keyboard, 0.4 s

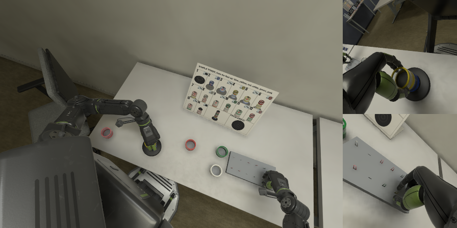R 466 840 36, 0 100 0, 37 0 93, 5, tips 15 32 124, 16 61 125, 6 44 74, -10 40 65, -21 39 59. L -115 789 214, 0 100 0, -45 0 90, 50, tips 15 -15 124, 24 -79 126, 6 -80 125, -10 -43 56, -22 -41 51. Base. Camera 877, 0 90 44, 100 0 0

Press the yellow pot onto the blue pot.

R> z2 middle 0 0 1 L> f6 x15 thumb -1 13 4 index 1 -6 1 middle 0 -7 2
